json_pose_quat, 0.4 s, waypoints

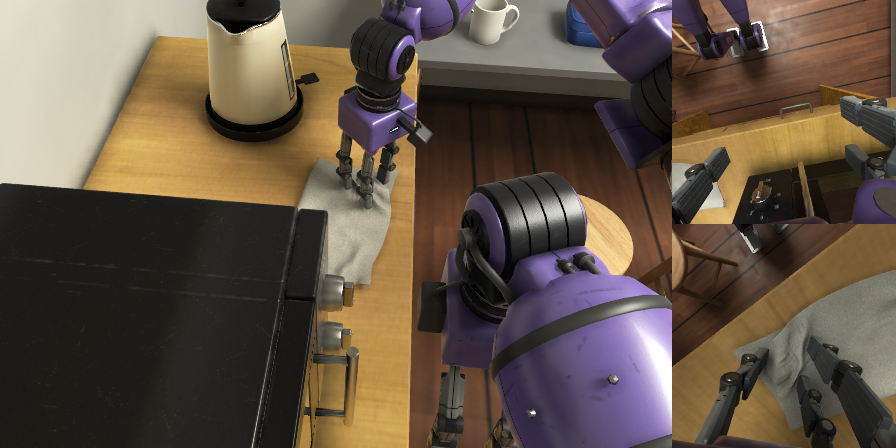R 519 -205 22, 1 1 -100, 74 67 1, 49. L 405 210 167, 0 0 -100, 0 100 0, 128. Camera 515 506 756, 5 -64 -77, -100 -10 1
{"right": {"position": [0.519, -0.205, 0.022], "rotation": [0.003, 0.407, 0.914, 0.005], "gripper": 0.049}, "left": {"position": [0.405, 0.210, 0.167], "rotation": [0.000, -0.001, 1.000, 0.000], "gripper": 0.128}}

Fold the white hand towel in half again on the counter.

{"right": {"position": [0.506, -0.217, 0.015], "rotation": [0.003, 0.407, 0.914, 0.008], "gripper": 0.096}, "left": {"position": [0.406, 0.209, 0.167]}}
